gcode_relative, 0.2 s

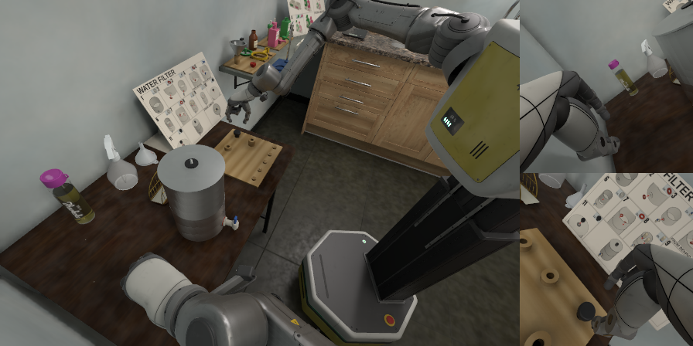R 669 -435 100, 0 0 -100, 100 -8 0, 28, tips 13 19 134, 16 82 135, 7 47 81, -11 43 72. L 781 280 224, 32 -19 -93, -80 46 -37, 16, tips 15 -28 134, 16 -74 135, 7 -46 80, -11 -44 71. Base. Camera 624 433 710, -6 -68 -73, -100 0 9

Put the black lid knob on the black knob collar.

T1 G91 G1 X-0.2 Y-0.1 Z-18.8 A0.0 B0.0 C0.0 S28.1
T2 G91 G1 X0.0 Y0.0 Z0.0 A0.0 B0.0 C0.0 S16.4
